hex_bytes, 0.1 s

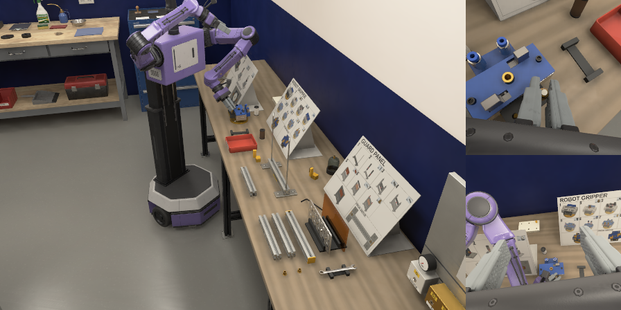R -49 579 2099, 79 57 23, 28 0 -96, 94. L -22 1043 2113, 57 73 -37, -55 0 -84, 12. Base. Camera 1138, -1 54 84, 100 2 0

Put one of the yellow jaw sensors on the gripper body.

8008008008008008000007F0800813800800800FEC800800800
